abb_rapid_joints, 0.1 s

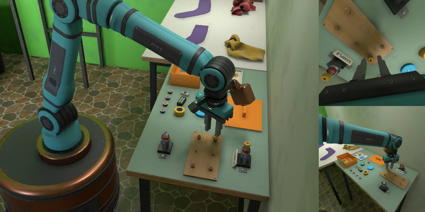R joints 20 15 92 3 72 -75, 758 -245 64, 3 4 -100, -81 58 0, 31. Camera 734 -1123 804, -14 79 -60, 98 18 0
MoveAbsJ [20.2,14.6,92.0,2.8,72.3,-75.3], vmax, fine, tool0;
g_MoveTo 31.3;

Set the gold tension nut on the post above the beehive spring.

MoveAbsJ [18.6,16.0,90.6,-0.1,73.1,-80.0], vmax, fine, tool0;
g_MoveTo 31.9;
